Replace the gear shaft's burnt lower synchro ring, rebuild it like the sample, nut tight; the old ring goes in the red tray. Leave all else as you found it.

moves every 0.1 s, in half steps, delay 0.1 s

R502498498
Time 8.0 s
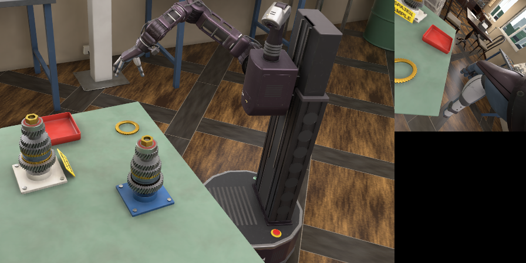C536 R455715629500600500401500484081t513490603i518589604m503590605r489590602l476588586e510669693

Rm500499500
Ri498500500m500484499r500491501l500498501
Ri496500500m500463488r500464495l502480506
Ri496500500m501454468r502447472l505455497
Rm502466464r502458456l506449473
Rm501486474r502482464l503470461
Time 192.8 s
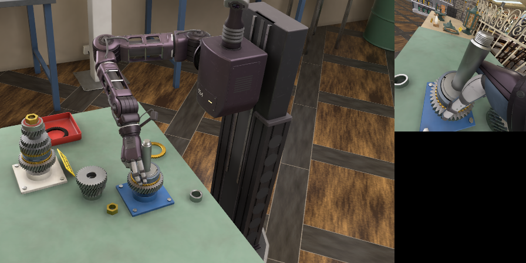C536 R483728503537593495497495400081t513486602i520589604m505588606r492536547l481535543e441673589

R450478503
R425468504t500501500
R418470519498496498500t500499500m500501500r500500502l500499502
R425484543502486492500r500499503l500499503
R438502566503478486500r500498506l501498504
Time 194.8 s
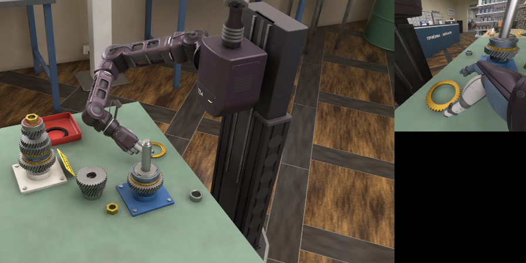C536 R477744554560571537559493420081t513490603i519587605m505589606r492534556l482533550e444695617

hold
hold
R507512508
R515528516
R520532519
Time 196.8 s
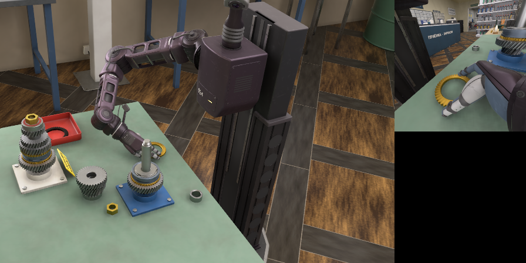C536 R483751560560571537559493420081t515490603i520581607m506589605r492534556l482533550e447698622

Rt498527503i499491502m499484501r500500497
Rt497525502i500493501m499482500l501500498
Rt496524502m499481500r500500498
Rm499480500r500500498l501500498
Ri499499500r500500498l500500498
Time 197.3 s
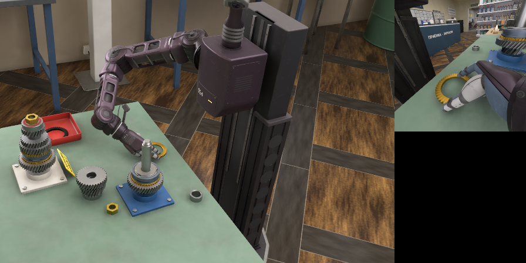C536 R483751560560571538559493420073t517496605i520574608m506590605r492534551l483533546e447698622

hold
R502502498t495523502r500500498l500500498
R502492498
R500476498
R500452498t498522502i500498500r499501498l500501499e492472508
R502430500e489460512
R502412498
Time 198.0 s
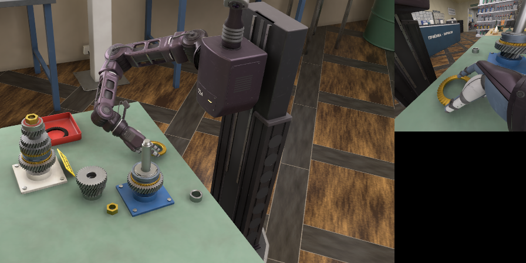C536 R483746560560571537559493420073t512496605i519573608m505590605r492534549l482533544e446695623

R501400496
R502398490500502500500
R502398482500506500500
R501404467500508498500t501521502r500501499l500501500e488456489
R500408455500512498500e487456477
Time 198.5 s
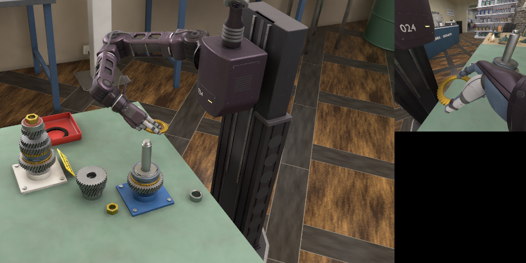C536 R483720558560572536557493418072t512496605i519572608m505590605r491534548l482534543e443684626

R500418443500516498500e487462466
R498424432500518500500
R498432424500520500500
R499440418500522500500
R498450414500524500500
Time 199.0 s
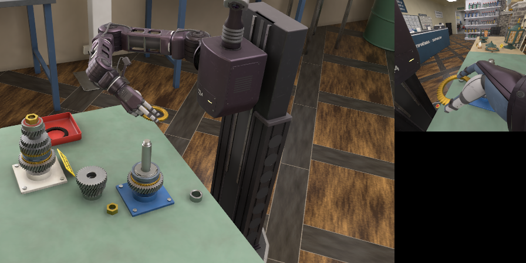C536 R483700544564571528547493412072t513496605i519572608m505590605r491535547l482535543e440673616

R498462407500526500500
R499476403498526500500e499480440
R499488402498528500500e501482439
R499500410500526500500e504486446
R499508422500522500500e505494450
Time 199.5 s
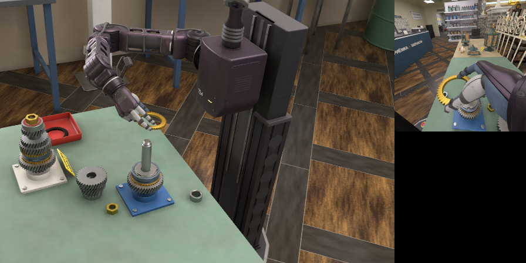C536 R482689516570571511523493403072t513496605i519572608m505590605r491535547l482535543e439667599

R499516449498516500500e505502468
R500524471498510502500
R500518490
Rt501520502m501479501r500501500
hold
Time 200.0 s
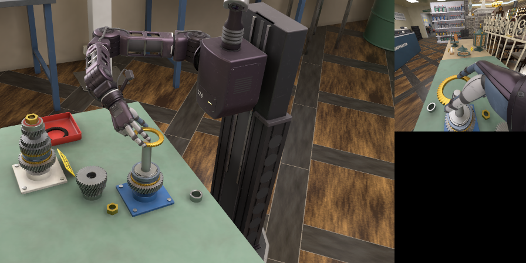C536 R482693504571571502511492401072t513496605i519572608m505590605r491535547l482535543e440667592

hold
R504518501
R504542501
R504566499
R504582499
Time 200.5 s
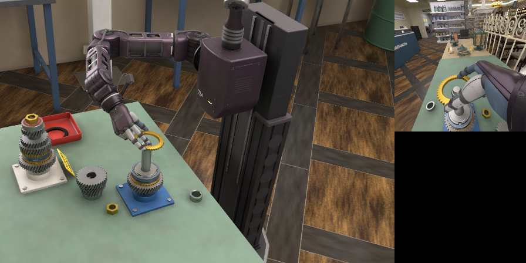C536 R482697504570571502511492401072t514497605i519572608m505590605r492536547l482535543e440670592

R504584499500500502500e504544499
R506574499501500504500e505532495
R509558498500500508500e504518493
R509544498498500508500t500519502m500478501
R505532497499500506500
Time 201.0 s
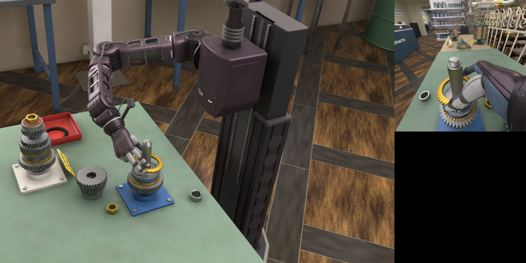C536 R483718504569573502511493401072t514496605i519572608m505590605r492536547l482535543e441680591

R502522498
R498512502
R493504505
R490502506t496519502
R490502506500500498500
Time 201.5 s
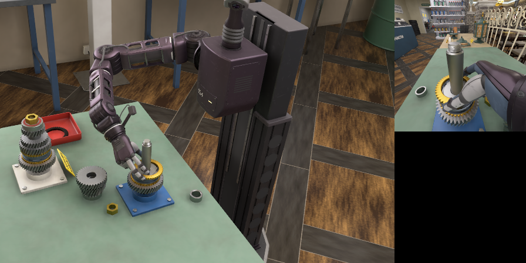C536 R482723504567574502512492401072t517496605i519572608m504590605r492536547l482535543e441683591

R496504501501500494500t494519502m502478501
R500504498500500490500
hold
hold
hold
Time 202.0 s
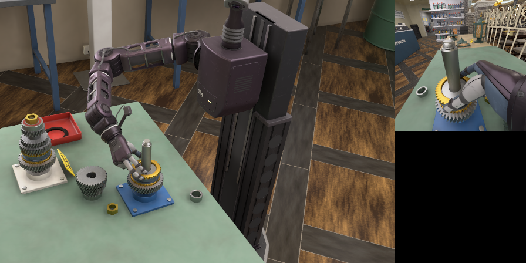C536 R480723504571571502511492401072t515496605i519572608m506589606r492536547l482535543e442686592

R504502501t498510502m500489501
Rt500501500m500500501
Rt500498499i500502500m500499500
Ri500503500m500499500
Rt499498500
hold
Ri500503500m500497501
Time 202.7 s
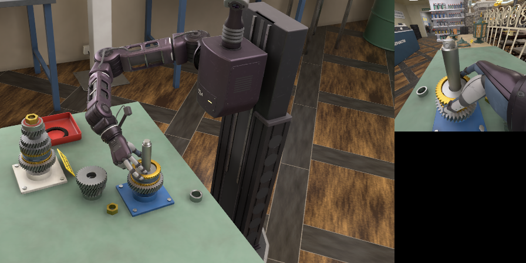C536 R481724505571571502511492401076t515494604i519572608m506592605r492536547l482535543e442686592

Ri500504500m500496501
hold
R499500496i500505499m500495500
R494498490
R488492491i500506499m500495501
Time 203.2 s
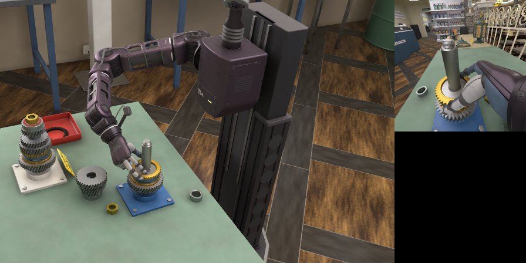C536 R480724504571571502511492401076t515493604i519571608m506591605r492536547l482535543e442686592

R477484493i500504499m500496501
R474478496i500502499m500500501
R479474495t499499500i500508499m500502500r500499503l500499503
R488478497t499498499i501512497m500503499
Rt499498499i501512497r500498504l501498503
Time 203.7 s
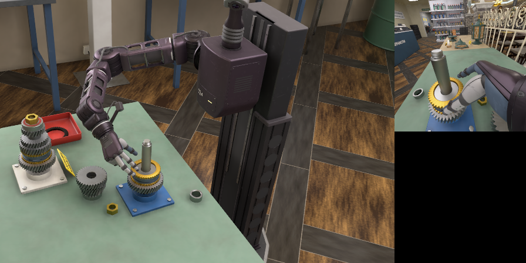C536 R474719503571571502511492401078t514492604i519576608m506588606r492535549l482534545e442685591

Ri501510497m499501499r500499504l501499504
Rt499499500r500499504
Ri500507498r500500503
Rl500500501
Rr500500501l500500501
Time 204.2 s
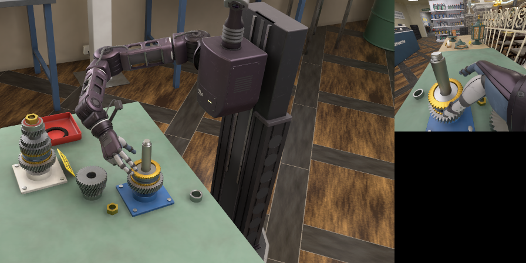C536 R474718503571571502511492401081t513490603i520586605m505589605r492534555l482533549e442684591

hold
R498496500
R482488496
R466482495
R460480495499498506500e499482494
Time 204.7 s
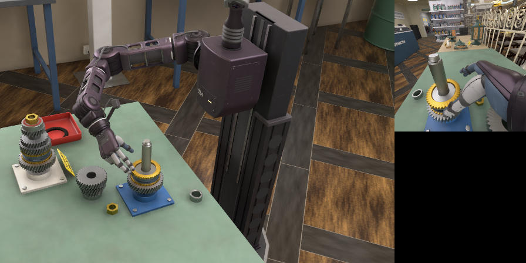C536 R471716502571571502511492401081t513490603i520589604m505589605r492534555l482533550e442684590

R462482496497498514500e497476493
R472490498493496523500e497478497
R480496500490494528500e497482505
R485500501489494532500e496480509
R487502501488494534500
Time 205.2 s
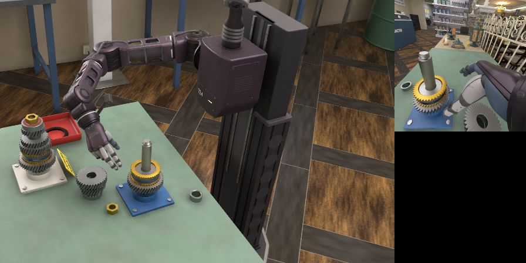C536 R462714502557582500516488402081t513490603i520589604m505589605r492534555l482533550e441679589

R489502502488492536500
R492502500488492536500
R492504500488494534500
R489504502486494534500
R489504502486492534500
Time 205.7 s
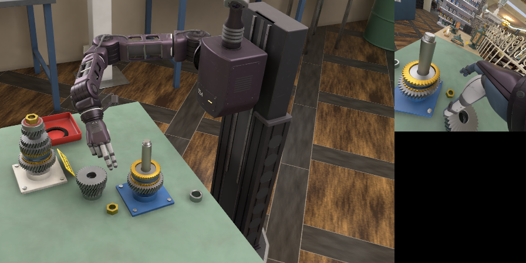C536 R457716502528596492527484405081t513490603i520589604m505589605r492534555l482533550e440674592

R491506502488492534500e497480512
R491506502488494534500e498472510
R492506500488494534500e497478512
R492506500488494534500
R491508502488494534500
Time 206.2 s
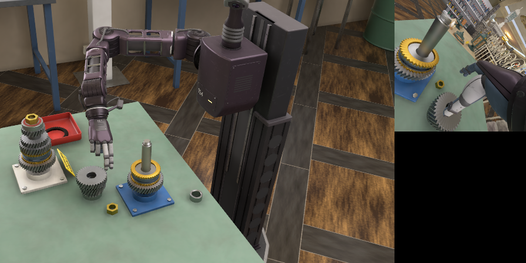C536 R453718502497598481539483409081t513490603i520589604m505589605r492534555l482533550e439669596

R491506502488494534500
R491506502488492536500
R491506502488492534500
R489508502488494534500
R489510502488494534500
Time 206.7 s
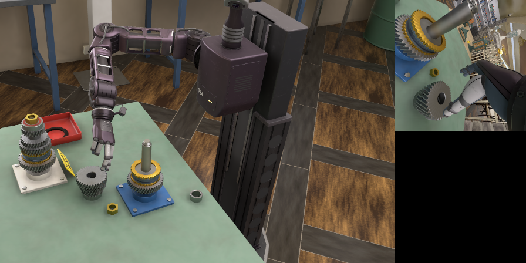C536 R449719503469590469549487414081t513490603i520589604m505589605r492534555l482533550e439667599

R489510502488492536500
R489510502486492536500
R489512502486494534500
R489516502489494532500
R490520500490496528500
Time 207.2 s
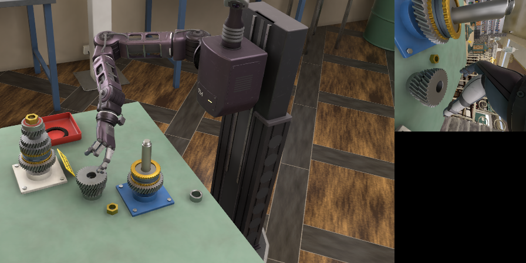C536 R445722503445571456558494419081t513490603i520589604m505589605r492534555l482533550e439676603

R494526499493496521500
R498526500497498512500
R500516500
R502506500500500502500
hold
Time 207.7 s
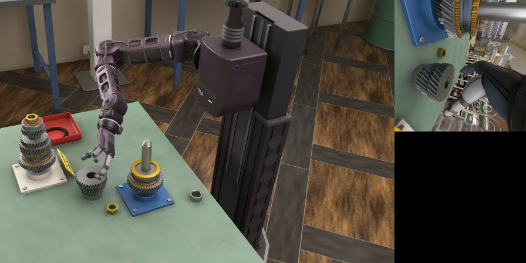C536 R443727503438561452560498420081t513490603i520589604m505589605r492534555l482533550e441685605

hold
Rt500499500
Rt500496498i500505498m500502499r500500502
Rt499490495i499511494m500508496r499501513l500499506
Rt500485491i499516490m499512493r497523537l499507526
R502498498t501484489i498515489m498517488r495559537l495537537
Ri499512491r498573515l491568516
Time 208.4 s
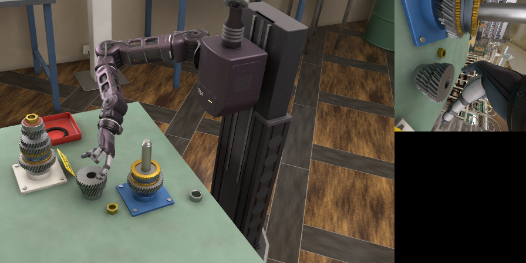C536 R443727503437561452560498420081t512480598i519598600m505597601r491536574l482532560e441685605

Rt501494494i500508493m499509493r501549497l493563492
Rt501498497i500505494l497532485
Rt499499498i500504495r501509495l501508493
Ri500501497l500505495
R502502498t499503503i500495503m500495504r500498502l501499501
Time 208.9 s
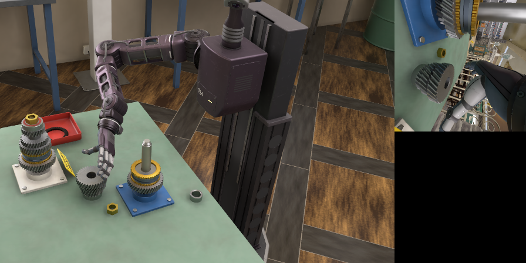C536 R443727503437561452560498420081t513469589i518609592m503611591r490607590l474602574e441685605

R500514498t500504504
R499526496t500504504m500495504
R499536496t500503502i500498501m500499500
R499540494t500510506i500493504m500497501
R501536496t500502501i500499500m500499500
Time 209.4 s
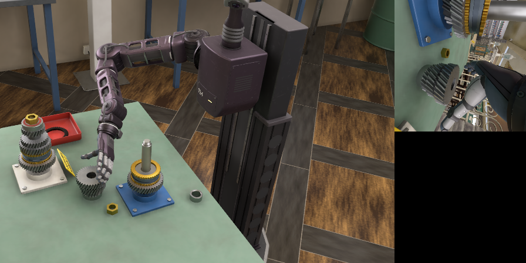C536 R442732502437561452560498420081t513473593i517604594m503606595r490605592l476600576e442689604

R502524498t500508504i500495503m500496502
R502512498t500496498i500503498m500501501
hold
Rt501494497
Rt500501501i500496504m500494504r500495504l501494505
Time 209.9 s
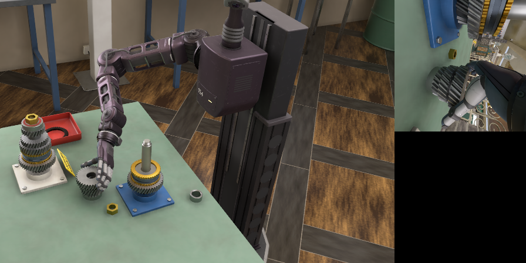C536 R442738502437561452560498420081t512477596i517601596m503604596r490605592l476600576e443693604

Rt500510506i500490507m500487508r500489508l501489509
Rt500511507i500488508m500487508r500489508l500489508
Rt500509505i500489506m500487505r500488506l500487508
Rt501499499i500500499m500487502r500487503l500490505
Rt502494496i500500499m500489501r500488501l500495502
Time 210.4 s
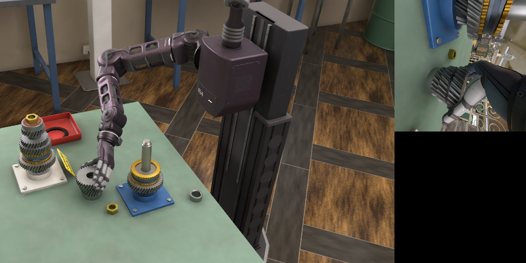C536 R443737501438561451560498420081t511481599i518597601m503591605r490592601l477584588e443693604

Rt502505501i500492503m500499500r500495500l500503499
Rt501510504i500489504m500502500
Rt500513506i500492503m500501500
Rt501514506i500495502m500498500
Rt503513506
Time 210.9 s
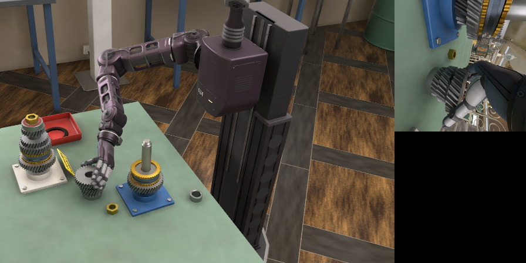C536 R443737502437561452560498420081t510478596i518592603m503586605r490583602l477582589e443693604

Rt504511505i500497501m500499501
hold
Rt505511504i499494502m500497500
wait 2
Rt505511504m500496500
Rt505512505i499493503m500496501
Rt505513505i499492503
Rt505515505m500495501
